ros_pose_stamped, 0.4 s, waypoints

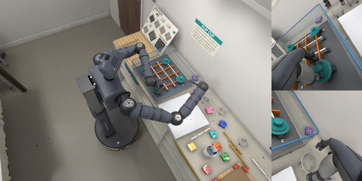R 697 -294 73, 0 0 -100, 88 47 0, 82, tips 15 -1 124, 24 95 125, 7 95 126, -10 40 66, -21 39 59. L 417 -112 59, 1 2 -100, -99 -17 -1, 20, tips 15 -29 125, 24 -65 125, 7 -64 126, -10 -43 56, -22 -42 51. Base. Camera -105 -642 1274, 24 43 -87, 87 -50 0
right_pose: {position: {x: 0.6974, y: -0.2944, z: 0.0726}, orientation: {x: 0.513, y: 0.858, z: 0.000, w: 0.002}}
right_gripper: {position: 0.0816}
right_thumb: {thumb_x: 0.0150, thumb_y: -0.0012, thumb_z: 0.1243}
right_index: {index_x: 0.0242, index_y: 0.0954, index_z: 0.1255}
right_middle: {middle_x: 0.0067, middle_y: 0.0955, middle_z: 0.1256}
right_ring: {ring_x: -0.0096, ring_y: 0.0404, ring_z: 0.0659}
right_little: {little_x: -0.0210, little_y: 0.0391, little_z: 0.0594}
left_pose: {position: {x: 0.4173, y: -0.1124, z: 0.0587}, orientation: {x: -0.766, y: 0.643, z: 0.004, w: 0.009}}
left_gripper: {position: 0.0201}
left_thumb: {thumb_x: 0.0151, thumb_y: -0.0294, thumb_z: 0.1247}
left_index: {index_x: 0.0241, index_y: -0.0649, index_z: 0.1252}
left_middle: {middle_x: 0.0065, middle_y: -0.0641, middle_z: 0.1256}
left_ring: {ring_x: -0.0105, ring_y: -0.0430, ring_z: 0.0558}
left_little: {little_x: -0.0220, little_y: -0.0417, little_z: 0.0510}
base: {forward: 0.0000, left: 0.0000, turn_left: 0.000}

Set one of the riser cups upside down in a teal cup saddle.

right_pose: {position: {x: 0.6976, y: -0.2951, z: 0.0510}, orientation: {x: 0.513, y: 0.858, z: 0.000, w: 0.001}}
right_gripper: {position: 0.0819}
right_thumb: {thumb_x: 0.0151, thumb_y: -0.0016, thumb_z: 0.1249}
right_index: {index_x: 0.0242, index_y: 0.0956, index_z: 0.1254}
right_middle: {middle_x: 0.0066, middle_y: 0.0957, middle_z: 0.1256}
right_little: {little_x: -0.0212, little_y: 0.0390, little_z: 0.0594}
left_pose: {position: {x: 0.4174, y: -0.1125, z: 0.0585}, orientation: {x: -0.765, y: 0.643, z: 0.004, w: 0.009}}
left_gripper: {position: 0.0056}
left_thumb: {thumb_x: 0.0156, thumb_y: -0.0433, thumb_z: 0.1211}
left_index: {index_x: 0.0232, index_y: -0.0591, index_z: 0.1237}
left_middle: {middle_x: 0.0062, middle_y: -0.0567, middle_z: 0.1226}
left_ring: {ring_x: -0.0103, ring_y: -0.0426, ring_z: 0.0559}
left_little: {little_x: -0.0214, little_y: -0.0410, little_z: 0.0512}
